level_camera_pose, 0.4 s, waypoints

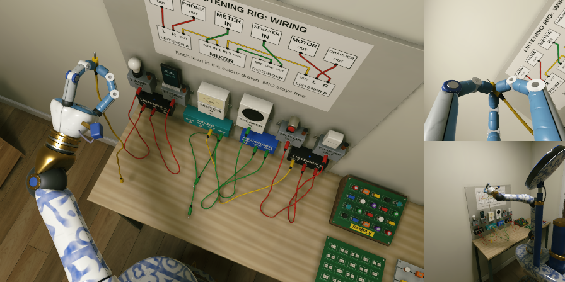R -218 578 398, 38 -38 84, 15 93 35, 9, tips 0 -12 131, 12 4 132, -11 5 131. Base. Camera 1282, 1 93 38, 100 -1 0
R446645350538462584515593535009t500500500i500500500m500500500 B500500500

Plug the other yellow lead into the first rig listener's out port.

R445643350538462584515592535000t500500501i482497486m516497487
